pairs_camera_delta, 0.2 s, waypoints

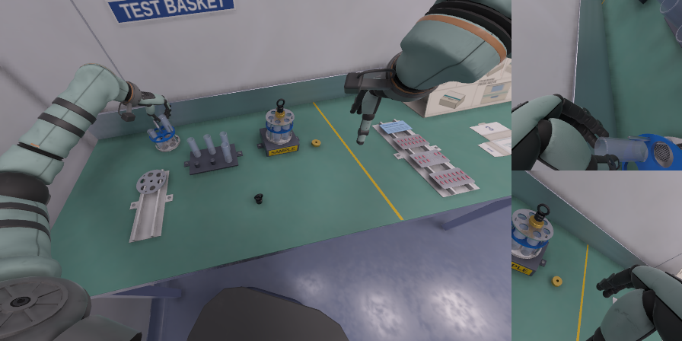R 212 -98 352, 6 60 79, 25 -78 57, 81, tips 13 -10 103, 18 89 104, 3 90 105. L -330 -190 605, -16 40 90, -69 60 -40, 18, tips 13 -22 104, 18 -53 105, 3 -53 105. Base. Camera 464, -6 -60 -80

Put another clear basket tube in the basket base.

R: position x=+0 y=+0 z=-1 rotation rx=+0.1 ry=+0.0 rz=+0.0 | L: position x=+1 y=+19 z=+25 grip=-15 thumb thumb_x=+0 thumb_y=-13 thumb_z=-3 index index_x=-1 index_y=+9 index_z=-3 middle middle_x=+0 middle_y=+4 middle_z=-2 | base forward=+0 left=+0 turn_left=+0.0
